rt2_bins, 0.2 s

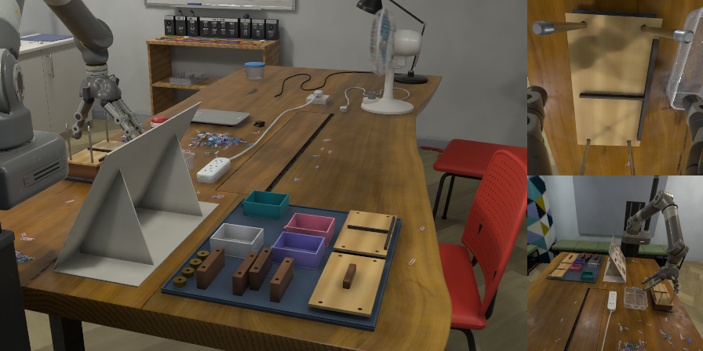R 678 180 105, 0 -1 -100, -2 -100 1, 152, tips 0 -91 176, 30 120 161, 0 91 178, -30 123 158. Base. Camera -765 -788 609, 89 30 -35, 32 -95 0

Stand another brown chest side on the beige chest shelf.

0 128 128 130 128 128 128 0 128 131 128 128 128 128 128 125 128 128 128 128 128 128 128
